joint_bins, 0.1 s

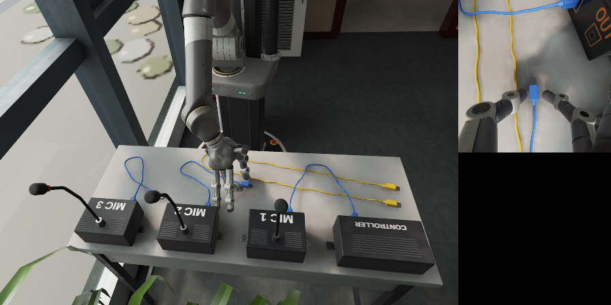R joints -10 27 -1 121 40 40 -36, 525 196 28, 6 45 -89, 99 -15 -1, 27, tips 0 -26 176, 30 125 156, 0 24 178, -30 123 159. Torso joints 655. Base. Camera 1075 400 831, -61 -27 -74, -32 95 -8

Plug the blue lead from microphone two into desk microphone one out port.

128 129 128 127 128 128 128 45 128 128 128 128 128 128 128 128 128 128 128 128 128 128 128 128
